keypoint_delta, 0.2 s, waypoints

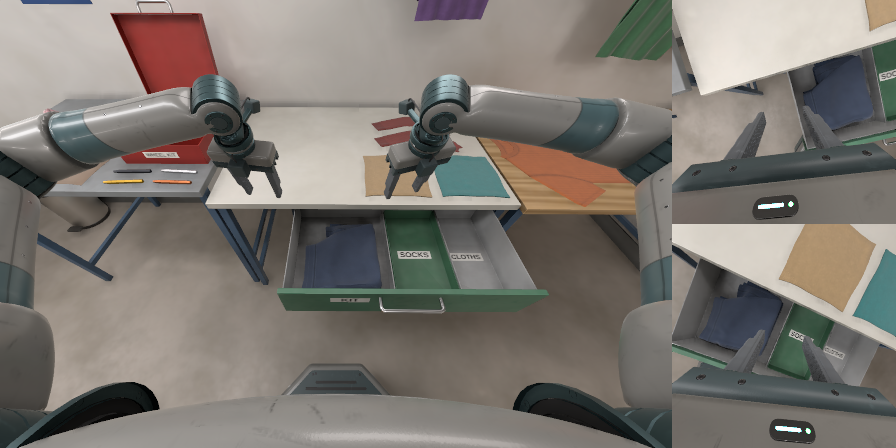R 178 425 454, 0 96 26, 96 -7 26, 71. L -193 426 451, 0 97 26, 99 3 -13, 70. Base. Head 0 51. Camera 795, 0 78 62, 100 0 0

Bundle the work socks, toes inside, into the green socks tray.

R500500500500500500500500500 L500500500500500500500500500 B528472500
